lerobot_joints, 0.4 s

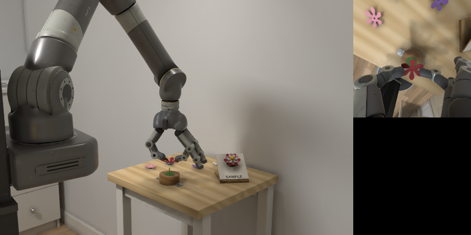R joints -41 37 -27 114 -141 -41 -123, 526 154 79, 0 0 -100, 62 -79 0, 32, tips 0 -29 158, 30 109 169, 0 26 160, -30 109 169. Torso joints 741. Base. Camera -236 -923 500, 58 79 -20, 81 -59 0
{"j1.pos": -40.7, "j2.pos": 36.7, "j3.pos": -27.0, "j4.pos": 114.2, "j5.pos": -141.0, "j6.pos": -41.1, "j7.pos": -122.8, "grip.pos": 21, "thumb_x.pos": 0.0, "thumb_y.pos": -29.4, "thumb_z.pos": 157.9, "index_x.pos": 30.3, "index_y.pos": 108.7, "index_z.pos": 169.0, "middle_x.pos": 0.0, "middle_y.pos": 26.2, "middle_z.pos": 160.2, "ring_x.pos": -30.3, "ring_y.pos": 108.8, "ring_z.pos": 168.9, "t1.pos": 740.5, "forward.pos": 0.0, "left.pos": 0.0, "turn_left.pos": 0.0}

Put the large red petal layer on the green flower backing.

{"j1.pos": -40.4, "j2.pos": 37.5, "j3.pos": -26.5, "j4.pos": 114.2, "j5.pos": -140.7, "j6.pos": -40.2, "j7.pos": -123.3, "grip.pos": 11, "thumb_x.pos": 0.0, "thumb_y.pos": -26.9, "thumb_z.pos": 156.9, "index_x.pos": 30.3, "index_y.pos": 109.4, "index_z.pos": 168.8, "middle_x.pos": 0.0, "middle_y.pos": 23.1, "middle_z.pos": 159.0, "ring_x.pos": -30.3, "ring_y.pos": 109.5, "ring_z.pos": 168.6, "t1.pos": 740.5, "forward.pos": -0.2, "left.pos": 0.0, "turn_left.pos": 0.0}
